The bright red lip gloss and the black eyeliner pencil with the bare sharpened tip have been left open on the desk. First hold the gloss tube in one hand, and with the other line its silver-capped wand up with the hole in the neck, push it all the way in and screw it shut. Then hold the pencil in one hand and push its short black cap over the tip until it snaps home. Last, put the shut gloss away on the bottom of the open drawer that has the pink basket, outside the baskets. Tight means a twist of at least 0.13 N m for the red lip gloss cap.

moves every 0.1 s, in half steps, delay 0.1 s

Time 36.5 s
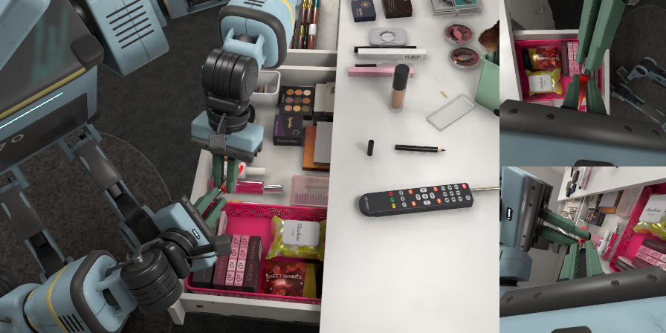C554 R468709384537535586530583453012e375712340 L472712389485592465408500539012e504662482

R500500502540536593500
R498500500538538591500
R498500500538538593500
R500500502540536593500
R500500502540536593500 L502500500
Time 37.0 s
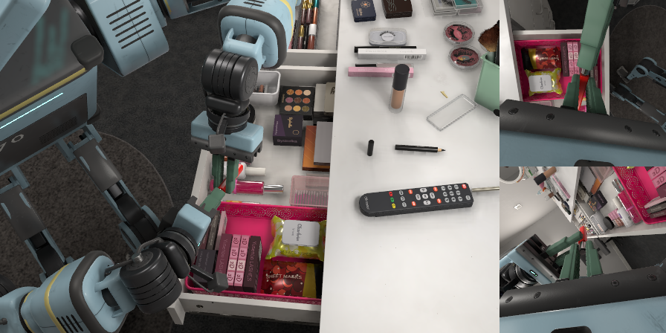C554 R468709384537536586441580492012e374710338 L472712389485593465408500539012e504662482

R500500500540538591500
R498500500540538591500
R498500500540536593500
R500500500540536591500
R500500500540538591500
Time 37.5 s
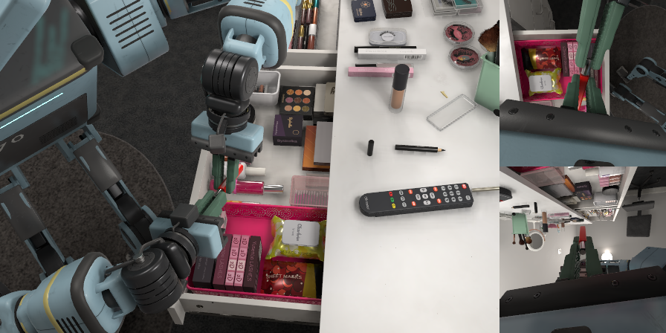C554 R468709384536536586407511535012e373707335 L472712389485592465408500539012e504662482

R498500500540538591500e497492492
R500498500540536591500
R500500500537534585512
R500500500522522553500
R500500500509508519500
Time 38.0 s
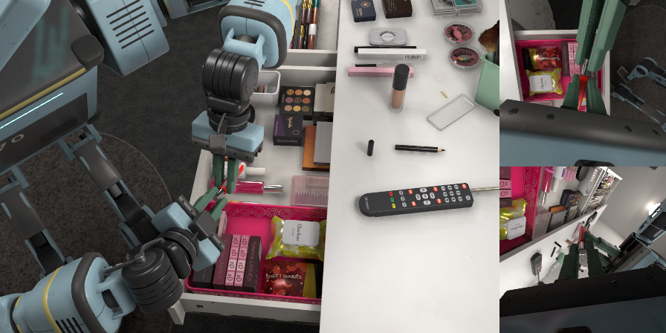C554 R468709384537536586448431551021e373703333 L472712389485592465408500539012e504662482

hold
R500500500497498494500
R500500500484484464500
R500500500471472431500
R500500500465466416500
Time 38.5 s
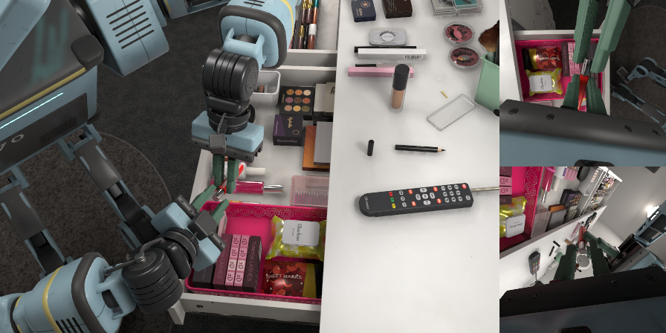C554 R468709384536535586429450550024e373704333 L472712389485592465408500539012e504662482

R500498500463466415500
R500500500463466415500
R500500500463464415500
R500500500463464415500
R500500500463466413500
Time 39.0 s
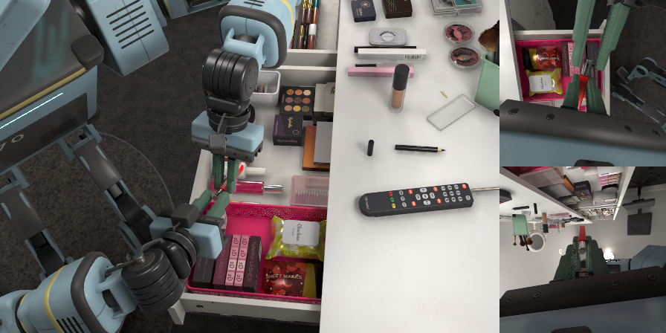C554 R468709384536536586409535523024e374707336 L472712389485592465408500539012e504662482

R500500500463466415500
R500500500463466417500
R500500500465464414500
R500500500463464415500
R500500500463466415500
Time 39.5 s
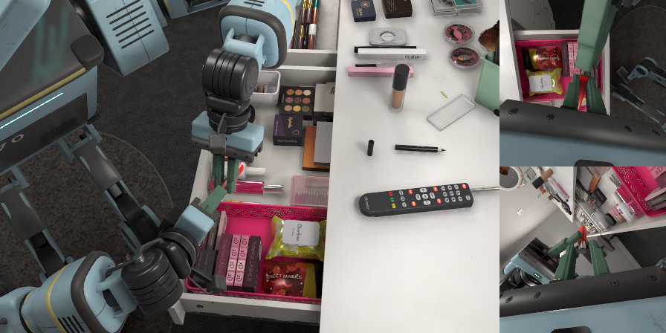C554 R468709384536535586457588482024e374710338 L472712389485592465408500539012e504662482

R500500500463466415500
R500500500463464415500
R500500500466466420500
R500500502480480450500
R500500500
